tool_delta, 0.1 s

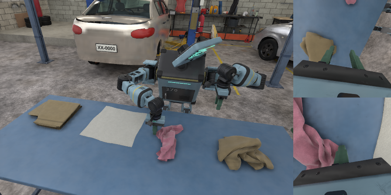R 67 754 843, 1 100 0, -98 1 20, 0. L 419 549 855, 1 100 1, 20 -2 98, 50. Base. Camera 1588, 1 51 86, 100 -2 0

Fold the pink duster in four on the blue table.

R499516503499500500500 L500500500500500500500 B500500500
